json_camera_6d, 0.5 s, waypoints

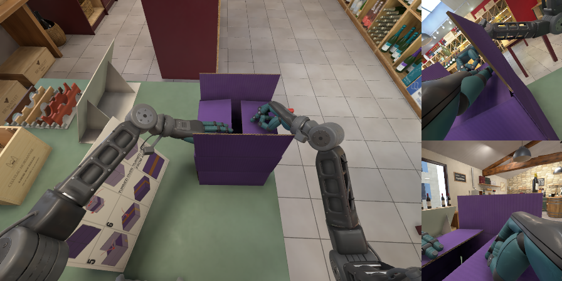R 149 -70 645, -69 22 69, -15 -97 17, 0, tips 21 44 80, 17 48 125, 6 43 74, -10 40 66. L -30 17 643, 31 46 83, -94 28 19, 32, tips 56 -104 74, 26 -146 95, 4 -156 98, -18 -146 97. Base. Head -25 58. Camera 755, 0 -53 -85
{"right": {"position": [0.149, -0.070, 0.645], "rotation": [-0.705, -0.014, -0.709, -0.148, -0.975, 0.167], "gripper": 0.000, "thumb": [0.021, 0.044, 0.080], "index": [0.017, 0.048, 0.125], "middle": [0.006, 0.043, 0.074], "ring": [-0.010, 0.040, 0.066]}, "left": {"position": [-0.030, 0.017, 0.643], "rotation": [0.141, 0.842, -0.520, -0.942, 0.276, 0.192], "gripper": 0.032, "thumb": [0.056, -0.104, 0.074], "index": [0.026, -0.146, 0.095], "middle": [0.004, -0.156, 0.098], "ring": [-0.018, -0.146, 0.097]}, "base": [0.000, 0.000, 0.000], "head": [-0.437, 1.014]}

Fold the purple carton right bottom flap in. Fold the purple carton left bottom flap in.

{"right": {"position": [0.148, -0.081, 0.658], "rotation": [-0.711, -0.015, -0.703, -0.144, -0.975, 0.167], "gripper": 0.000, "thumb": [0.021, 0.044, 0.080], "index": [0.016, 0.051, 0.126], "middle": [0.006, 0.043, 0.074], "ring": [-0.010, 0.040, 0.066]}, "left": {"position": [0.034, 0.037, 0.648], "rotation": [0.131, 0.841, -0.525, -0.925, 0.294, 0.241], "gripper": 0.027, "thumb": [0.055, -0.103, 0.075], "index": [0.027, -0.143, 0.097], "middle": [0.005, -0.154, 0.101], "ring": [-0.018, -0.144, 0.097]}, "base": [0.000, 0.000, 0.000], "head": [-0.436, 1.014]}
